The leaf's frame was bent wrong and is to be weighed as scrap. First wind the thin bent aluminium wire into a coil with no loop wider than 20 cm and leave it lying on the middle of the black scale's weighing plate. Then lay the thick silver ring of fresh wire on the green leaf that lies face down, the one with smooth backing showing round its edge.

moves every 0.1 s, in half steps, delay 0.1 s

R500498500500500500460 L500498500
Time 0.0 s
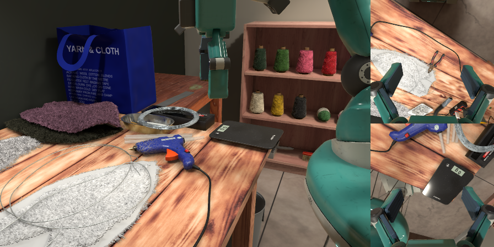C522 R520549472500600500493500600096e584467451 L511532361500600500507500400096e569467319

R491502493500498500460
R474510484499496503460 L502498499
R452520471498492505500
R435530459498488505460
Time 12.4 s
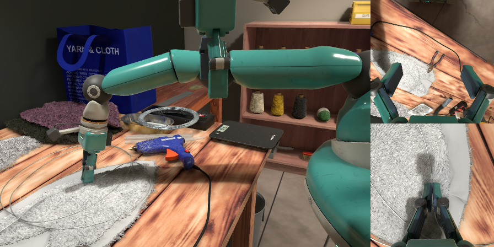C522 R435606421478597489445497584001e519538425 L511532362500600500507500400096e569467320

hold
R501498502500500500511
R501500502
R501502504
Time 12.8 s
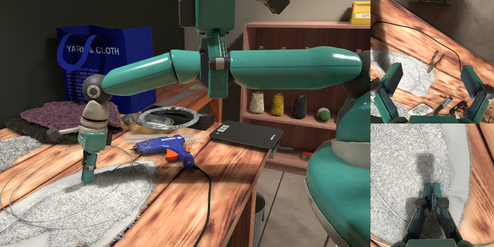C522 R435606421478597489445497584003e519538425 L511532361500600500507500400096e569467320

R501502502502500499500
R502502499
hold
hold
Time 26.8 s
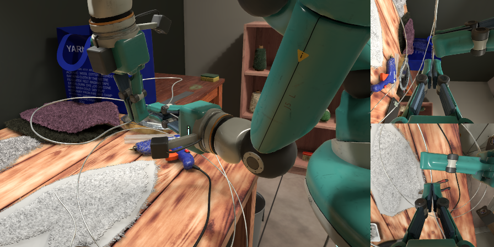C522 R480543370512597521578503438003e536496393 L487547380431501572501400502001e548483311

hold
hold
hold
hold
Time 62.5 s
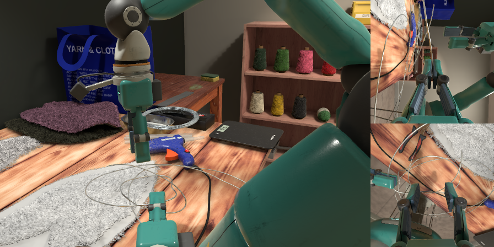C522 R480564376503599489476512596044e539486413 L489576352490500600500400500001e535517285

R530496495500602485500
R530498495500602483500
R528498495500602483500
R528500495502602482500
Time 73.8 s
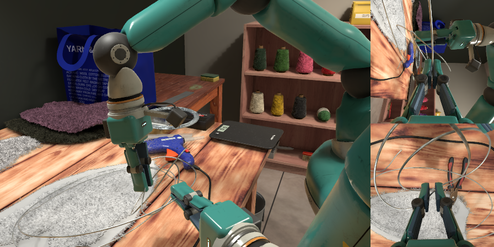C522 R480578370514598489477493403010e532496408 L499571349447499585501400500000e544503280

R514492497490442502500
R512494497494466500500
R509494496497484497500
hold
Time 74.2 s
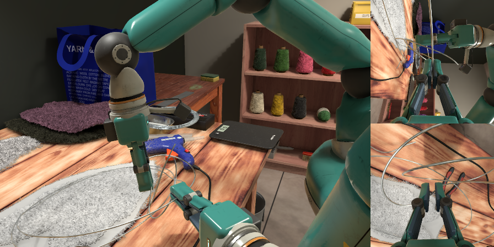C522 R481578371514598490510488401009e532495408 L498571349447499585500400499000e544503280

hold
R515492494495484498500
R516490492492480497500
R513492495497508493500
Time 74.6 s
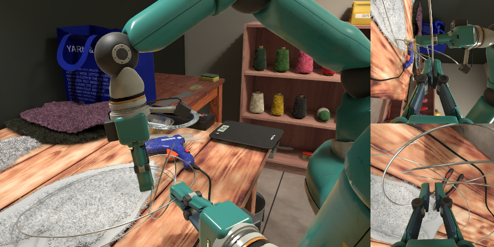C522 R481578370515598489515487402009e533495408 L498571349447499585500400499000e544503280

R510494503503540490500
R506494509506564489500
R503494512510578487500
R501496514510584487500
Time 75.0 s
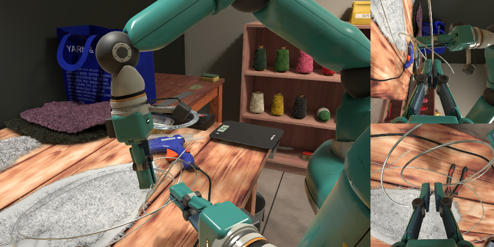C522 R482578372516598488486490401008e533495409 L498571349447499585500400499000e544503280

R500496517511586489500
R499496520510586492500
R500498522507584495500
R500498522506576498500
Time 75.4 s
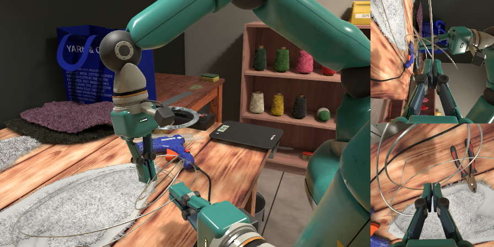C522 R481577376514598485424501435001e533493413 L498571349448500585500400500000e544503280

R501498519506560498500
R503498512502534499500
hold
R502496499500500500500
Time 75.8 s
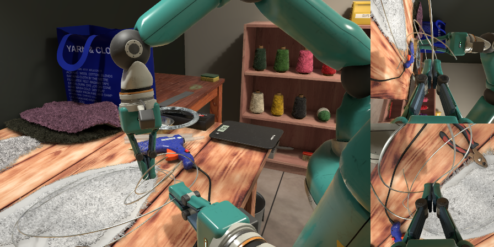C522 R481578379509598483405503468000e535490417 L498571349448500585500400500000e544503280

hold
R502498499500498500530
hold
hold
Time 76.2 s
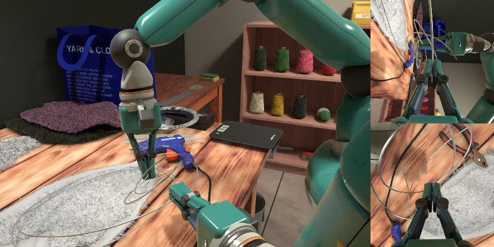C522 R481578379509598483406503467000e535490417 L498571349448500585500400500000e544503280

hold
R502496499
hold
hold
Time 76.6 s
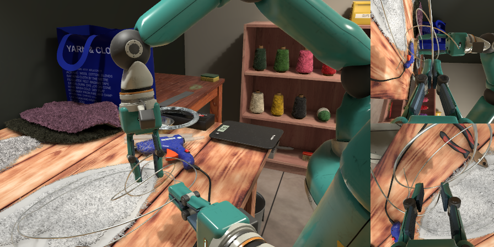C522 R481578379509598483406503467030e535490417 L498571349448500585501400500000e544503280

hold
hold
hold
hold
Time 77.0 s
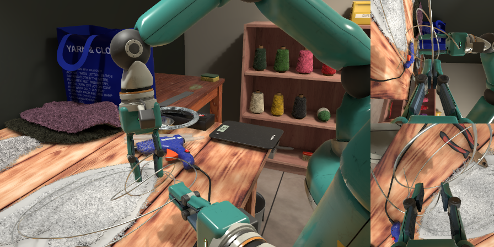C522 R481578379509598483406503467030e535490417 L498571349448500585501400500000e544503280

R488498498503504501504
R476496499503506503500
R480484499
R491468504501502502500
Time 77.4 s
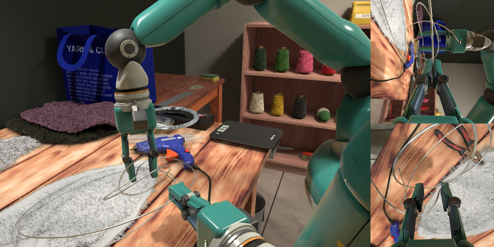C522 R478577379507598484405502469030e534492416 L498571349447500585501400500000e544503280

R495450504
R493442505
R493448505
R495460504
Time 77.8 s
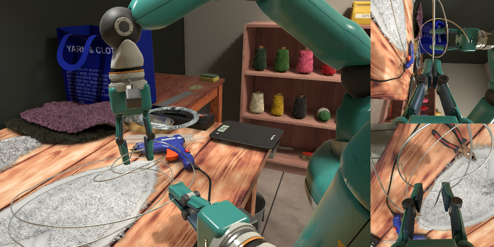C522 R476567380507599485405502470034e536489416 L498571349447500585501400500000e544503280

R499476503
hold
hold
hold
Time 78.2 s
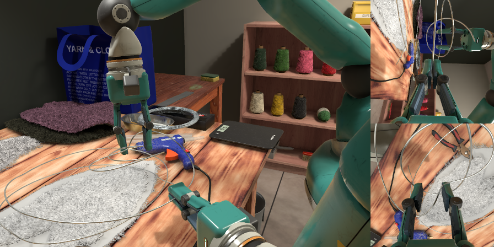C522 R476564381507599485405502470034e537488416 L498571349447500585500400500000e544503280

hold
hold
hold
hold
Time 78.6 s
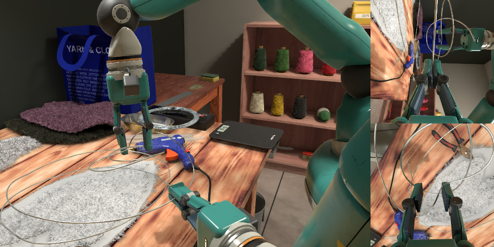C522 R476564381507599485405502470034e537488416 L498571349447500585500400500000e544503280

R499510496500500500523
R497526493499504498500
R495534493500520496500
R495534493502536495500
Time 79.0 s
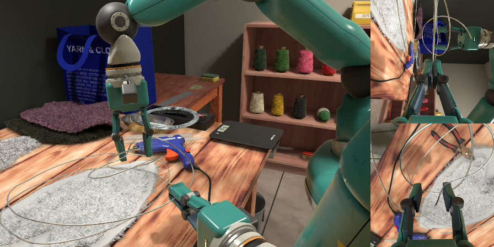C522 R476568380508598484404503473042e536490415 L498571349447500585500400500000e544503280

R494530491502544495500
R493524494502542495500
R495512498503526497500
hold
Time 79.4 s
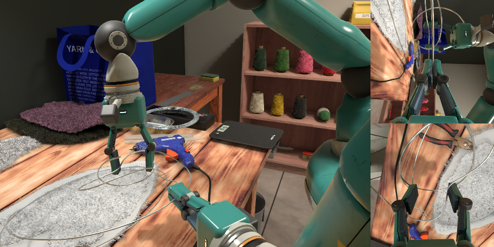C522 R474574378508598484400508500055e533494414 L497571349447500585501400500000e544503280

hold
R500496500
hold
hold
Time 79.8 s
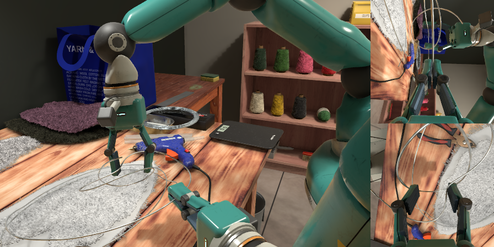C522 R474575378508599485400508504055e533494414 L497571349447500585501400500000e544503280

hold
hold
hold
R504494499500508500500
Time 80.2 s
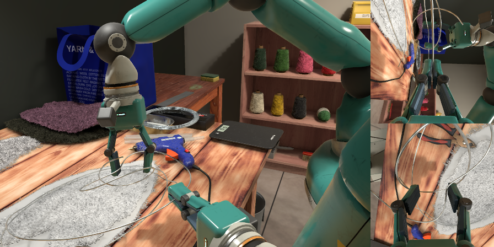C522 R474575378508599485400508504055e533494414 L497571349447500585501400500000e544503280

R506494498500518500500
R507494495501528497500
R510494494502534495500
R510494492502538493500
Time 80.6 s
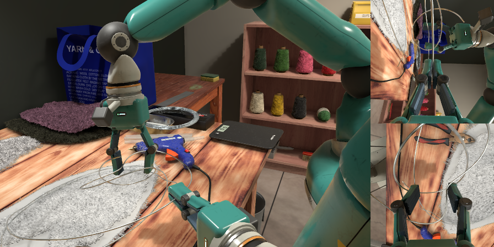C522 R475575378507599484403510520055e533493414 L498571349447500585501400500000e544503280

R510494492502540493500
R510494492502540495500
R508494493502540495500
R507496495502532495500
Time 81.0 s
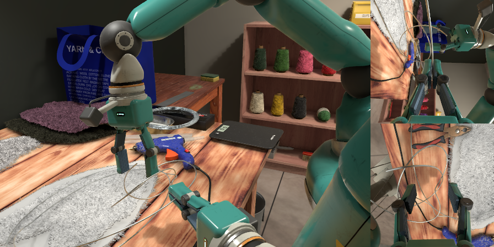C522 R477574376506598484414514549057e534492414 L498571349448500585500400500000e544503280

R505498496502522495500
R501498497501512497500
hold
hold
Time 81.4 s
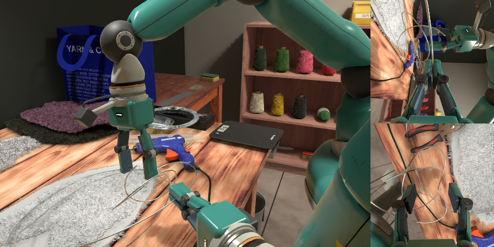C522 R477574375507598484422515561056e535491413 L498571349448500585500400500000e544503280

R503496501
hold
hold
hold
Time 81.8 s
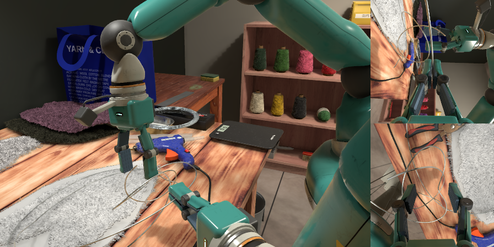C522 R477574375506598484422515561057e535491413 L498571349448500585500400500000e544503280

hold
hold
hold
hold
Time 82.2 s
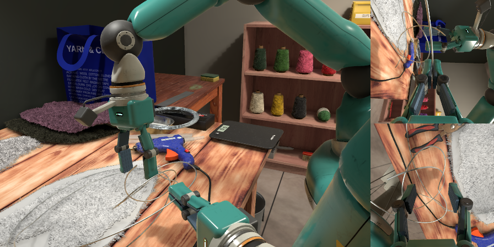C522 R477574375507598484422515561056e535491413 L498571349448500585500400500000e544503280

hold
hold
hold
hold
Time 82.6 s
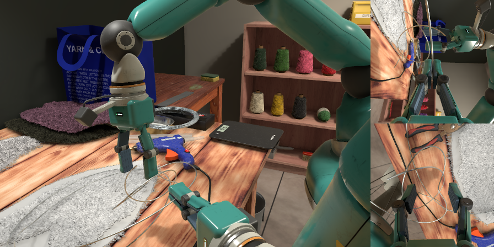C522 R477574375507598484422515561056e535491413 L498571349448500585500400500000e544503280

hold
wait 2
R498482505500500500472
R499470509501506497500
R513474510502542488500
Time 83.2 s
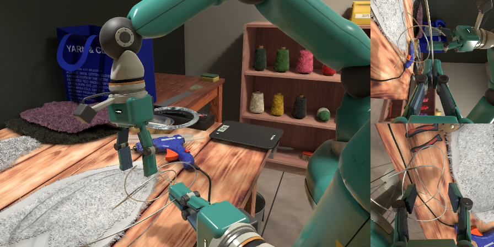C522 R477571376507598484422515561053e535491414 L498571349448500585500400500000e544503280

R532486509505580481500
R539492511508596476500
R542494509509600475500
R542494509509602475500
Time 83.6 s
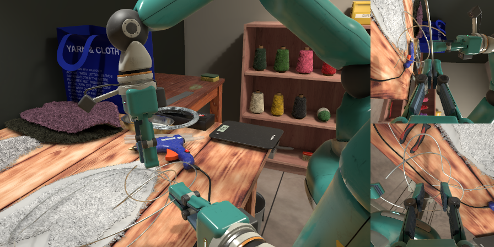C522 R482569378511598483463520591029e538488416 L498571349448500585501400500000e544503280

R542494509511600472500
R540494510512600471500
R540494508515600473500
R540496510517600472500
